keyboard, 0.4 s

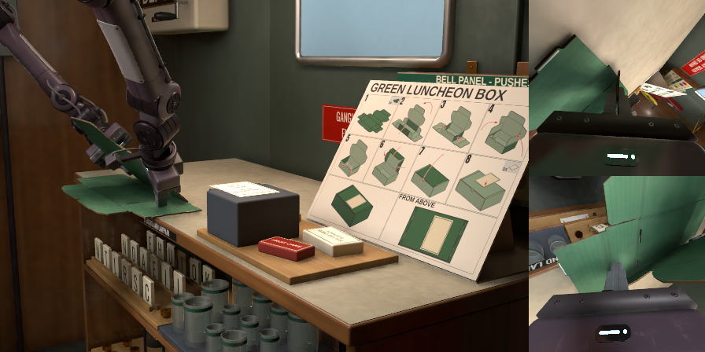R -214 293 1317, -8 80 60, -44 -57 69, 0. L -337 276 1603, 64 53 -56, 70 -70 14, 2. Base. Camera 1161, 0 18 98, 100 0 0

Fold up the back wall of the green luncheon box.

L> d4 r1 w4 k15 q7 j14 x2
